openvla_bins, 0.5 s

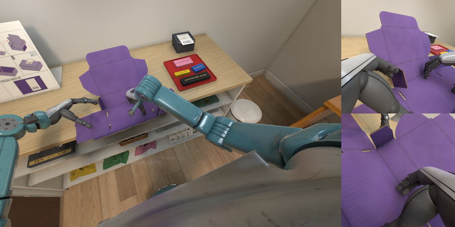R -155 -31 626, 0 53 85, -69 -61 38, 78, tips 15 0 124, 21 93 126, 4 92 125. L -325 -1 548, 79 25 55, 10 84 -53, 96, tips 15 12 123, 22 -105 124, 4 -106 125. Base. Camera 529, 0 -54 -84

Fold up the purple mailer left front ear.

128 128 128 128 128 128 207 128 129 128 128 128 128 127 129 128 125 185 82 130 109 90 255 128 128 128 127 129 128 128 128 128 128 128 128
